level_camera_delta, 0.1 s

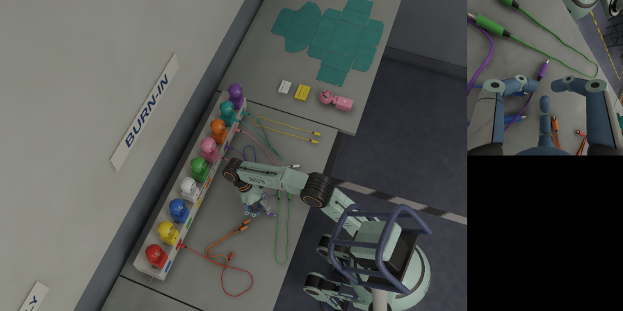R 45 1838 720, 46 80 -39, -27 -30 -92, 22, tips 0 -19 133, 16 9 132, -17 10 133. Base. Camera 1868, -4 88 47, 100 4 0

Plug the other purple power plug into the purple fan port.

R506503500500498500499i500500500m501500500
